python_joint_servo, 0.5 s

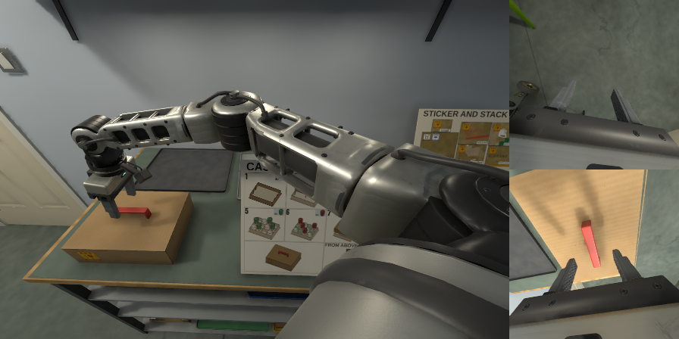R joints 89 6 -99 54 -86 70 0, 582 -2 141, 14 15 -98, -74 67 0, 66. L joints 90 58 -99 54 -108 90 109, 475 586 164, -15 38 -91, 93 38 0, 66. Torso joints 442. Base. Head -41 39. Camera 105 -56 523, 58 -50 -64, -65 -76 0
right.servo_j([1.548, 0.102, -1.726, 0.944, -1.495, 1.223, -0.002])
right.gripper.move(0.066)
left.servo_j([1.563, 1.017, -1.719, 0.947, -1.884, 1.575, 1.909])
left.gripper.move(0.066)
torso.move(0.442)
base.move(0.000, 0.000, 0.000)
head.move(-0.711, 0.689)

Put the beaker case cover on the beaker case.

right.servo_j([1.491, 0.088, -1.746, 0.914, -1.520, 1.171, -0.004])
head.move(-0.709, 0.689)
